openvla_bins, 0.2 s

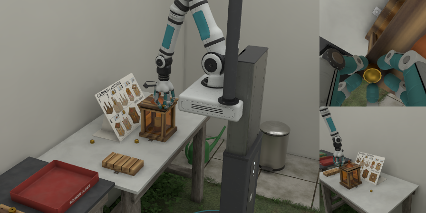R 22 -8 2115, 0 91 41, 72 -28 63, 32, tips 0 -24 146, 23 -7 146, 14 20 147, -14 19 146, -23 -7 146. Base. Camera 1073, -1 -91 -41

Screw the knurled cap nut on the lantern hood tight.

128 128 128 128 57 96 53 128 128 129 128 128 128 128 128 128 128 128 128 128 128 128 128 128 128
